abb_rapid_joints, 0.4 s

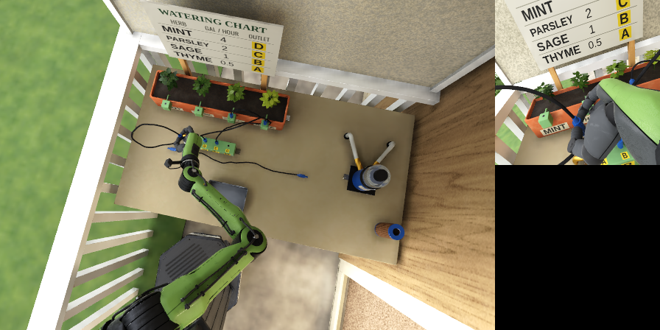R joints -12 50 104 -45 123, 517 -455 184, 74 22 -64, 29 -96 1, 2, tips 18 34 107, 19 58 108, 7 45 63, -11 44 55. Torso joints 807. Base. Camera 132 -497 1234, 13 -9 -99, -61 -79 -1
MoveAbsJ [-12.0,50.0,103.8,-45.3,123.2], vmax, fine, tool0;
g_MoveTo 1.9;
Set_thumb [17.7,34.5,106.7];
Set_index [19.3,57.6,107.9];
Set_middle [6.6,45.1,62.7];
Set_ring [-10.8,43.7,55.3];
Set_torso [807.5];
Set_base [0.0,0.0,0.0];

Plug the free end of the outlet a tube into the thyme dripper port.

MoveAbsJ [5.8,39.7,86.3,-43.9,110.8], vmax, fine, tool0;
g_MoveTo 0.0;
Set_thumb [19.2,45.5,101.2];
Set_index [20.8,46.6,101.4];
Set_middle [6.6,45.0,62.7];
Set_ring [-10.8,43.8,55.3];
Set_base [0.3,0.0,0.0];
